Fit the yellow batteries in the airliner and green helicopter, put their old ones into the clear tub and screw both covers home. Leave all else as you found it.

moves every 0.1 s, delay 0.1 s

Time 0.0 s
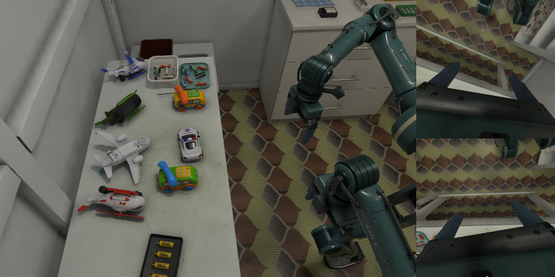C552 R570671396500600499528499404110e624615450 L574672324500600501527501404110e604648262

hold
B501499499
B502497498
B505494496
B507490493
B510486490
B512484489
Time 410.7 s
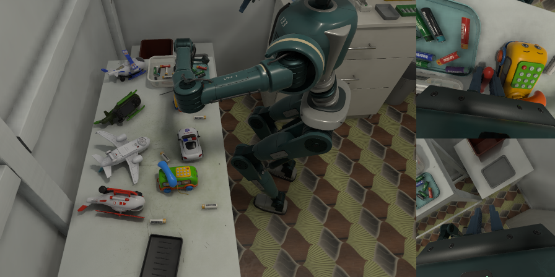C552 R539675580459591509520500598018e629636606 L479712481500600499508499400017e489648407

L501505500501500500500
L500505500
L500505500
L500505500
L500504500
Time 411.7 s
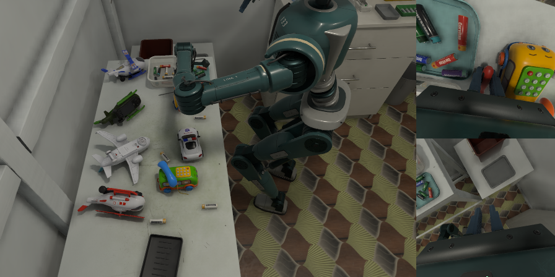C552 R539675580459591509520500598018e629636606 L479715481500600500508500400017e489649407

hold
hold
hold
L500500500500500500514
L500500500500500500505
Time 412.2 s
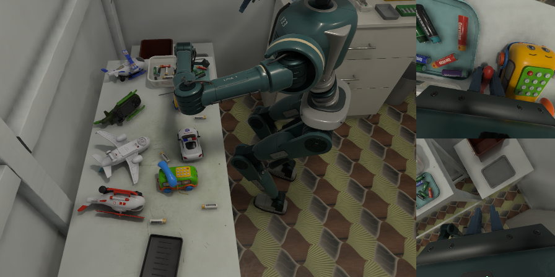C552 R539675580459591509520500598018e629636606 L479715481500600500508500400017e489649407

hold
hold
L500499500
L500496500
L500491500
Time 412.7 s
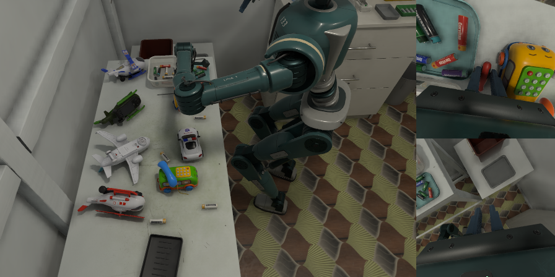C552 R539675580459591509520500598018e629636606 L479715481500600500508500400022e489649407

L500483500
L500475500
L500466500
L500461500
L500466500
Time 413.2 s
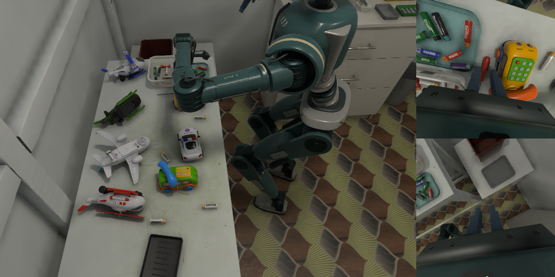C552 R539675580459591509520500598018e629636606 L479704481500600501508501400022e489645406

L500477500
L500489500
hold
hold
L500499499
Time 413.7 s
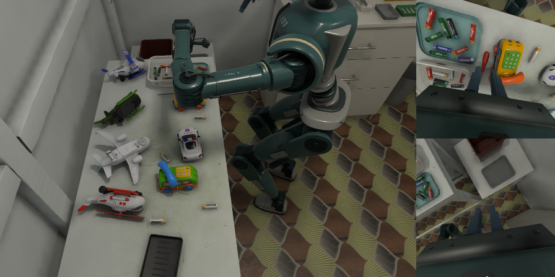C552 R539675580459591509520500598018e629636606 L479693481500600500508500400022e489640406

L500495495
L498489489500497500500
L496487476500489500500
L494488462500480500500
L492492451500468500500
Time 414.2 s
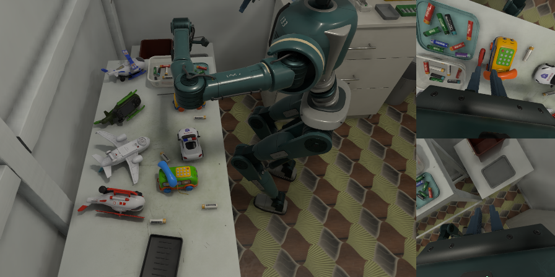C552 R539675580459591509520500598018e629636606 L478688473500600500520500402022e492638396

L491496445500458499500
L491500443500454499500
L491501442500453499500
L491500442499452500500e531497462
L491500443499452500503e531497467
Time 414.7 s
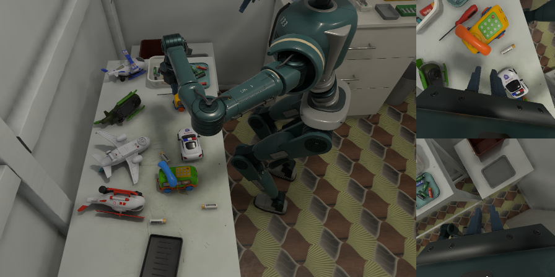C552 R539675580459591509520500598018e629636606 L474687445500600501581500441022e504638376

L491500444500452500500e533499470
L491501443500452499505
L491501443500454499500
L491505446499457500500
L492515452499466500500
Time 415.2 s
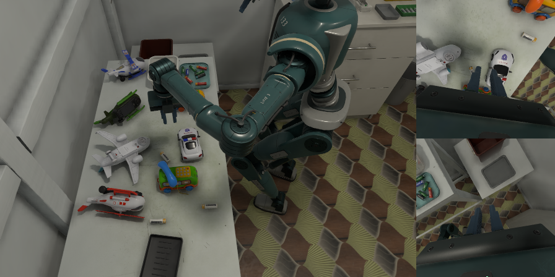C552 R539675580459591509520500598018e629636606 L469687413501600501596499529022e523637360

L494526461500477500500
L496533473500488500500
L498535483499496500500
L498527492
L499516498500500501500
